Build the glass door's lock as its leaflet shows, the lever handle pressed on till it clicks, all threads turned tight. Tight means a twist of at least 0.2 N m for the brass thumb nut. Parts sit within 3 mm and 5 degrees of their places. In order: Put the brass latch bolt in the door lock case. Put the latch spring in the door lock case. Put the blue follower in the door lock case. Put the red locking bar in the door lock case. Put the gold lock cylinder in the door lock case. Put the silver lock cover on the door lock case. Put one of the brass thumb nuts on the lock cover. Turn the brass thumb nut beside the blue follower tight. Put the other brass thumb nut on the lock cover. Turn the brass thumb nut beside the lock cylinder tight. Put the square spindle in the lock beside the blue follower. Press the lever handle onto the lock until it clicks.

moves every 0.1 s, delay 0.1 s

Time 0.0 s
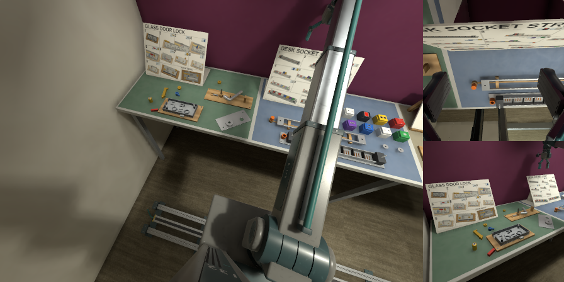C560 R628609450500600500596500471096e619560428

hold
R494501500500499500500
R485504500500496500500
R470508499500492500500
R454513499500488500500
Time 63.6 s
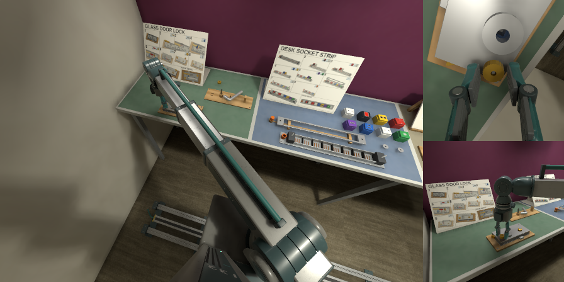C560 R433675413500600500529500404031e447619393

R500500500500434500500
R500500500500434500500
R500500500500434500500
R500500500500433500500
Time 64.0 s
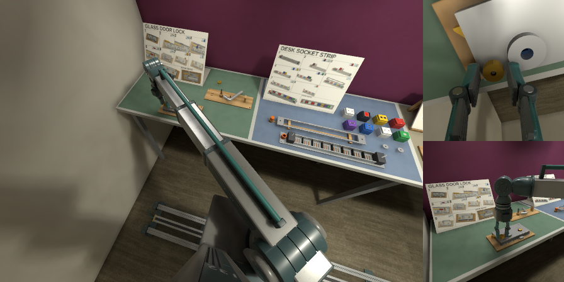C560 R433675413500600500594500465031e447619393

R500500500500433500500
R500500500500433500500
R500500500500434500500
R500500500500434500500
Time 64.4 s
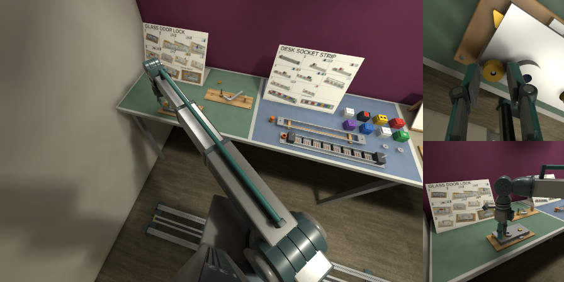C560 R433675413500600500593500536031e447619393

R500500500500434500500
R500500500500433500500
R500500500500433500500
R500500500500433500500
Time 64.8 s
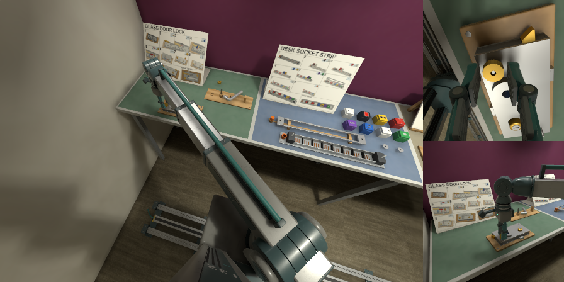C560 R433675413500600500528500596031e447619393

R500499500500434500500
R500499500500434500500
R500500500500434500500
R500500500500433500500
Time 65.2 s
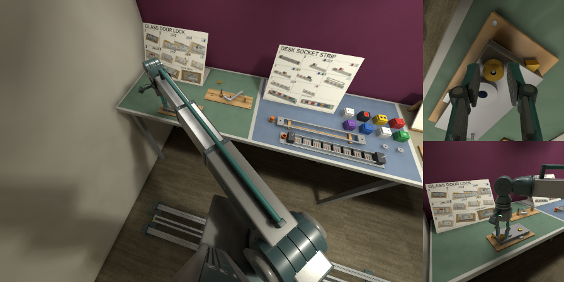C560 R433675413500600500449500586031e447618393

R500500500500433500500
R500500500500434500500
R500500500500440500500
R500500500500450500500
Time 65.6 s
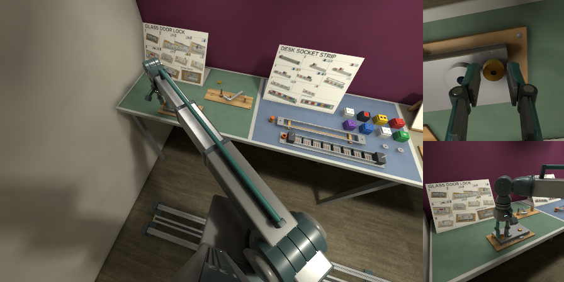C560 R433675413500600500405500532031e447618393

R500500500500468500500
R500500500500484500500
hold
hold
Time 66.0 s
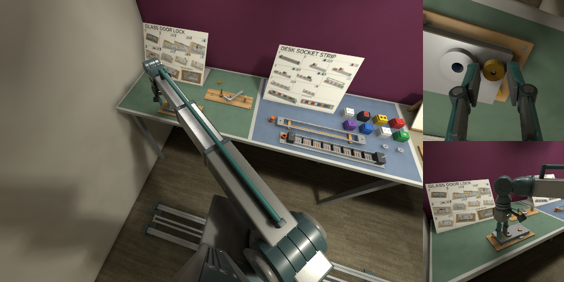C560 R433675414500600500400500495031e447618393

hold
R500500500500501500469
R500500500500504500500
R500500500500514500500
R500500500500526500500
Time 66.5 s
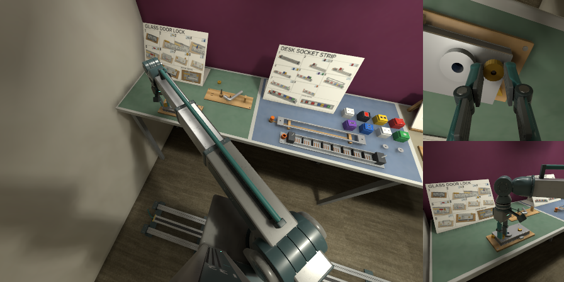C560 R433675414500600500400500498023e447618393

R500500500500542500500
R500500500500555500500
R500500500500564500500
R500500500500567500500
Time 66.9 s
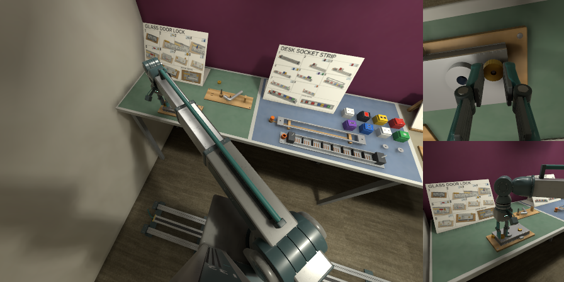C560 R433675414500600500413500549022e447619393

R500500500500567500500
R500500500500567500500
R500500500500568500500
R500500500500568500500
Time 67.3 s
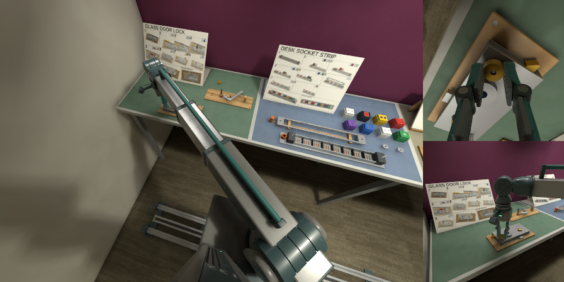C560 R433675413500600500477500597022e447619393

R500500500500568500500
R500500500500567500500
R500500500500567500500
R500500500500567500500
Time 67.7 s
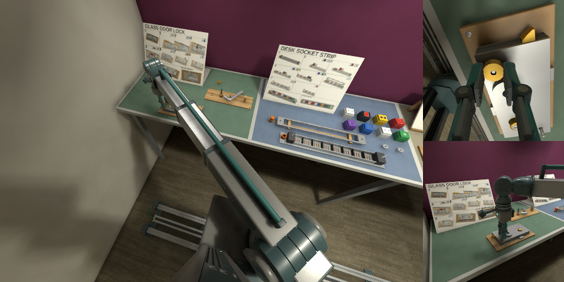C560 R433675413500600500556500583022e447619393

R500500500500568500500
R500500500500568500500
R500500500500568500500
R500500500500567500500
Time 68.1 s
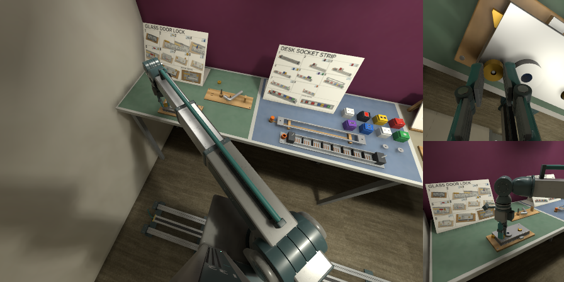C560 R433675413500600500600500504022e447619393

R500500500500567500500
R500500500500567500500
R500500500500568500500
R500500500500568500500
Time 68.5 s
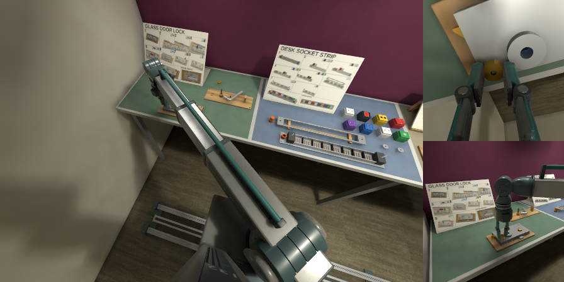C560 R433675413500600500578500437022e447619393

R500500500500568500500
R500500500500567500500
R501500500500567500500
R501500500500566500500
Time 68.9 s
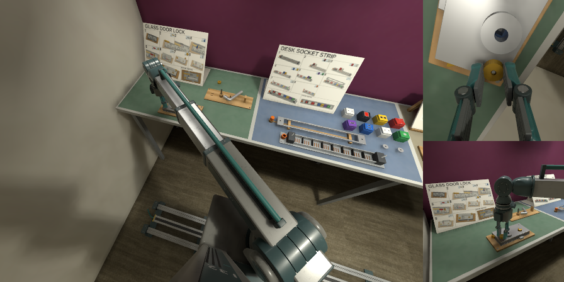C560 R433675413500600500495500400022e447619393

R501500500500561500500
R500500500500552500500
R500500500500533500500
R500500500500516500500
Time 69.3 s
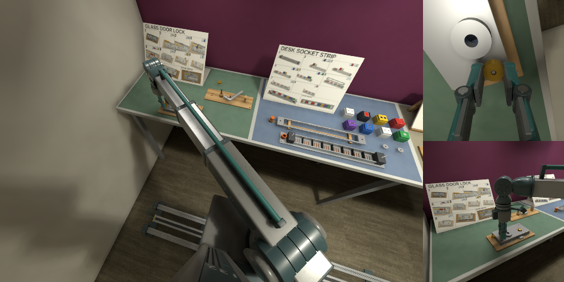C560 R433675413500600500436500423022e447619393

hold
hold
hold
R500500500500497500510
R500500500500492500509
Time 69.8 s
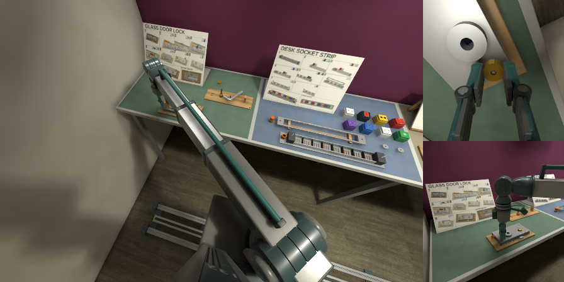C560 R433675413500600500433500426022e447619393

R500500500500481500500
R500500500500469500500
R500500500500455500500
R500500500500444500500
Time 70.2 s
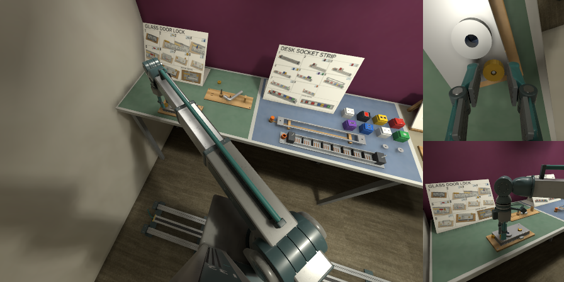C560 R433675413500600500449500414031e447619393

R500500500500437500500
R500500500500434500500
R500500500500433500500
R500500500500433500500
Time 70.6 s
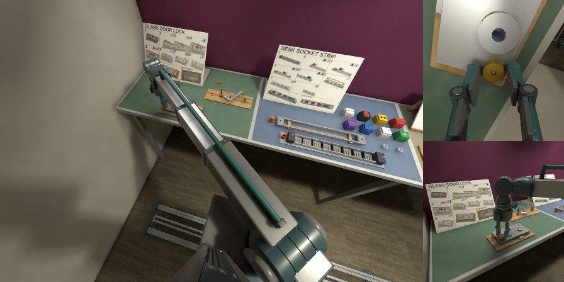C560 R433675413500600500529500404031e447619393

R500500500500434500500
R500500500500434500500
R500500500500434500500
R500500500500433500500
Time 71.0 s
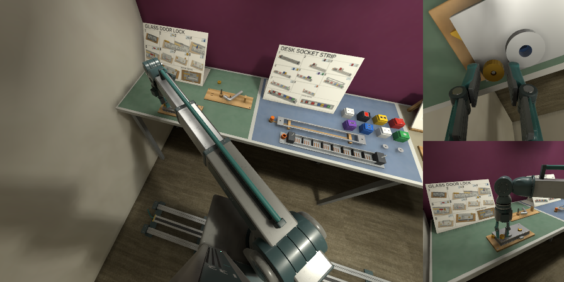C560 R433675413500600500590500456031e447619393

R500500500500433500500
R500499500500433499500
R500499500500434499500
R500500500500434500500
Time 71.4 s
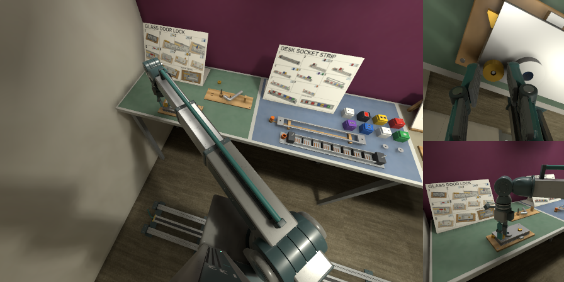C560 R433675413500600500596500526031e447619393

R500500500500434500500
R500500500500433500500
R500500500500433500500
R500500500500433500500
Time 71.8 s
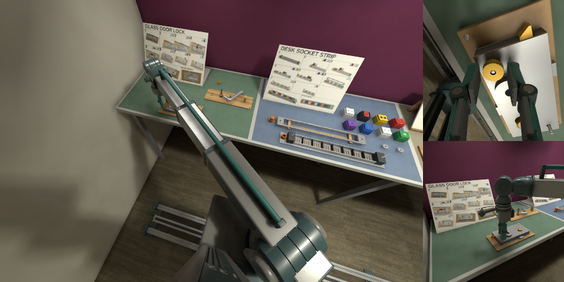C560 R433675413500600500547500588031e447619393

R500500500500434500500
R500500500500434500500
R500500500500434500500
R500500500500433500500
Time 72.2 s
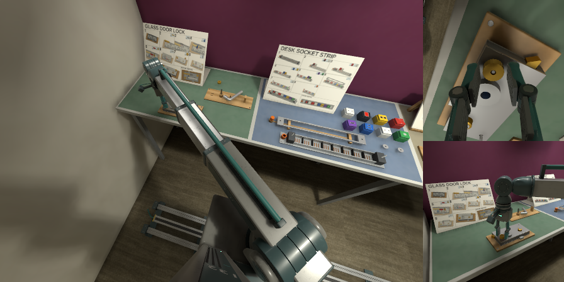C560 R433675413500600500468500595031e447619393

R500500500500433500500
R500500500500435500500
R500500500500440500500
R500500500500449500500
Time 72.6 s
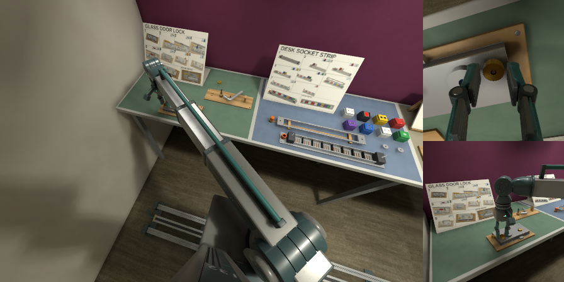C560 R433675414500600500405500532031e447619393

R500500500500467500500
hold
hold
hold
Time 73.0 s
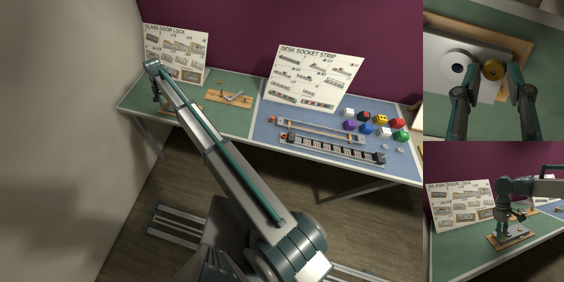C560 R433675414500600500400500496031e447619393

hold
R500500500500501500469
R500500500500503500500
R500500500500513500500
R500500500500526500500
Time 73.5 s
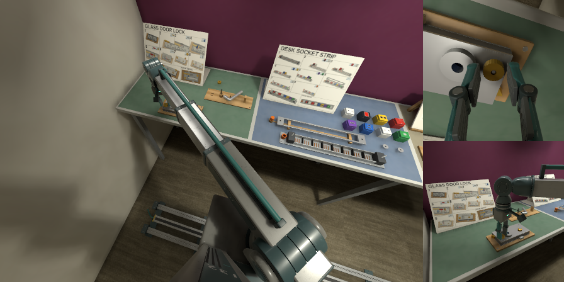C560 R433675414500600500400500496031e447619393

R500500500500542500500
R500500500500555500500
R500500500500564500500
R500500500500567500500
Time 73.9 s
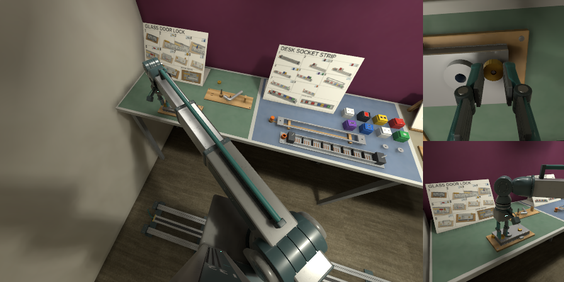C560 R433675414500600500408500540022e447619393

R500500500500568500500
R500500500500567500500
R500500500500567500500
R500500500500567500500
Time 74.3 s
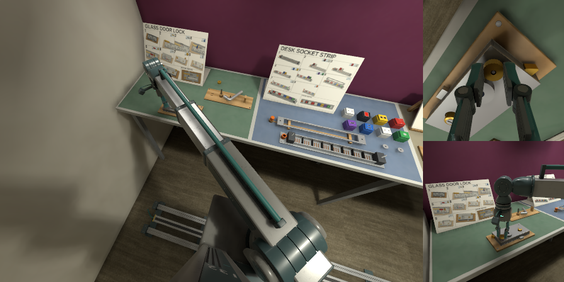C560 R433675413500600500467500594022e447619393

R500500500500568500500
R500500500500568500500
R500500500500568500500
R500500500500567500500
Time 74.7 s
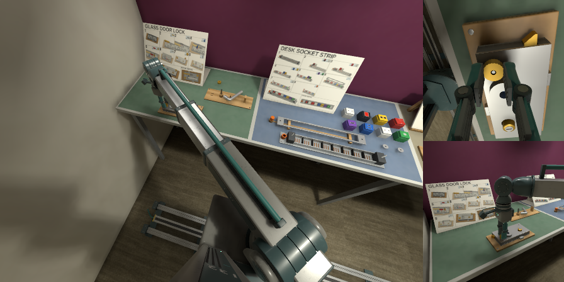C560 R433675413500600500547500588022e447619393

R500500500500567500500
R500500500500567500500
R500500500500568500500
R500500500500568500500
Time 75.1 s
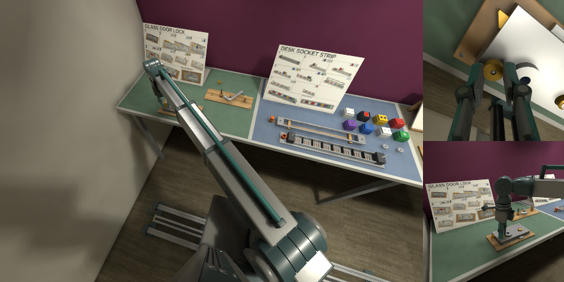C560 R433675413500600500599500515022e447619393

R500500500500568500500
R500500500500568500500
R500500500500567500500
R500500500500567500500
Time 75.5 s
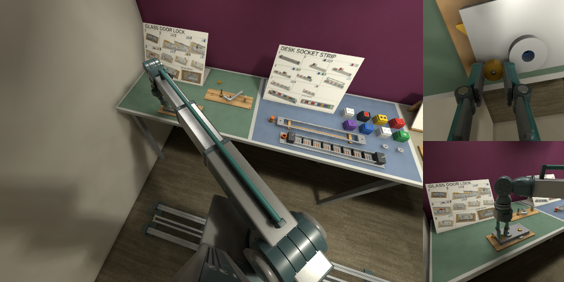C560 R433675413500600500577500436022e447619393

R500500500500567500500
R500500500500568500500
R501500500500568500500
R501500500500566500500
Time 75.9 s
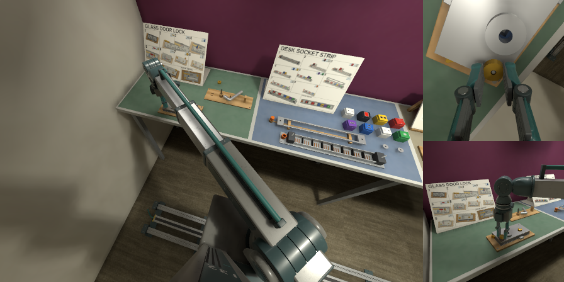C560 R433675413500600500516500401022e447619393

R500500500500560500500
R500500500500551500500
R500500500500534500500
hold
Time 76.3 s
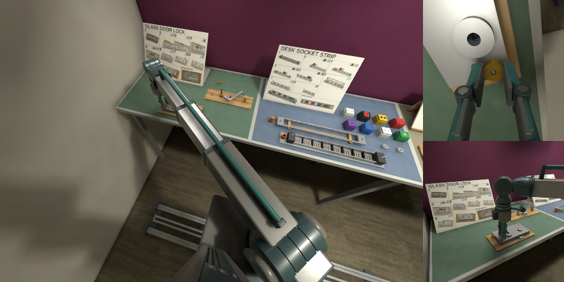C560 R433675413500600500440500420022e447619393

hold
hold
hold
R500500500500497500510
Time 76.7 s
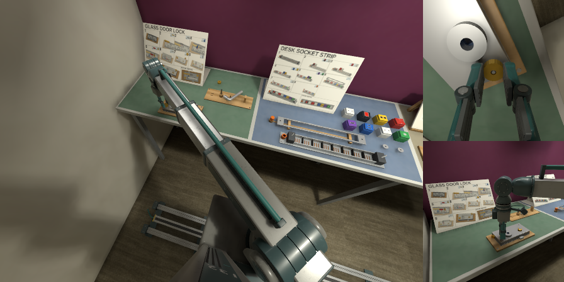C560 R433675413500600500433500426022e447619393

R500500500500492500509
R500500500500481500500
R500500500500469500500
R500500500500455500500
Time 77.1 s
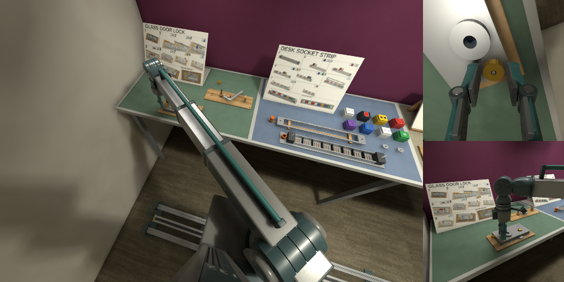C560 R433675413500600500444500417031e447619393

R500500500500444500500
R500500500500437500500
R500500500500434500500
R500500500500433500500
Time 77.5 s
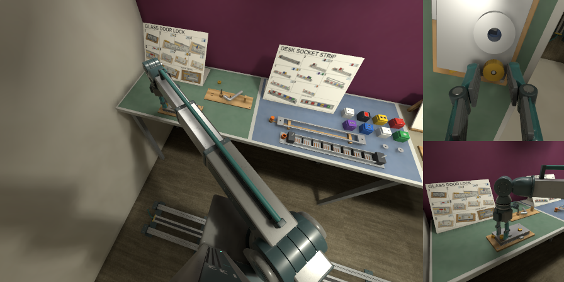C560 R433675413500600500519500402031e447619393

R500500500500433500500
R500500500500434500500
R500500500500434500500
R500499500500434500500
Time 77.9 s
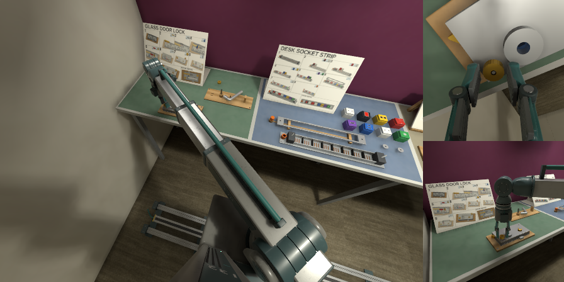C560 R433675413500600500585500447031e447619393

R500499500500433500500
R500500500500433500500
R500500500500433500500
R500500500500434500500
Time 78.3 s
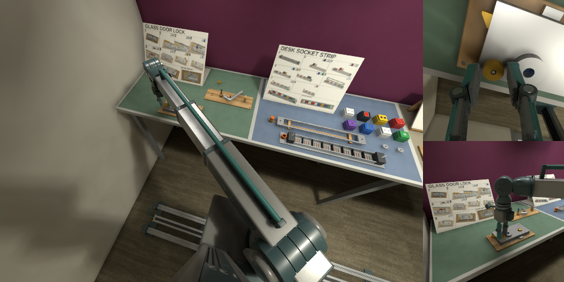C560 R433675413500600500599500516031e447619393

R500500500500434499500
R500500500500434499500
R500500500500433500500
R500500500500433500500
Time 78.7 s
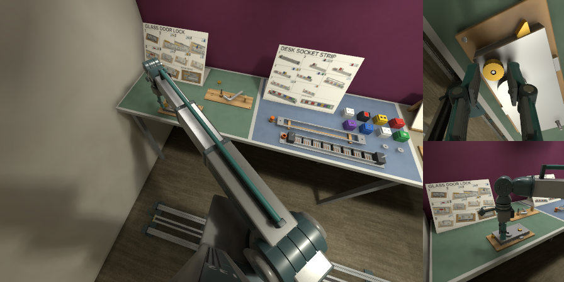C560 R433675413500600500547500588031e447619393

R500500500500433500500
R500500500500434500500
R500500500500434500500
R500500500500434500500
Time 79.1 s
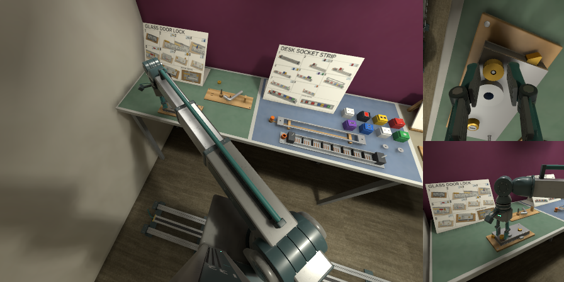C560 R433675413500600500477500597031e447619393

R500500500500433500500
R500500500500433500500
R500500500500434500500
R500500500500440500500
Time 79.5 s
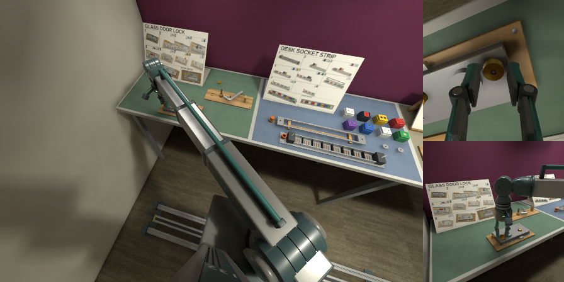C560 R433675414500600500413500550031e447619393

R500500500500450500500
R500500500500468500500
R500500500500484500500
hold
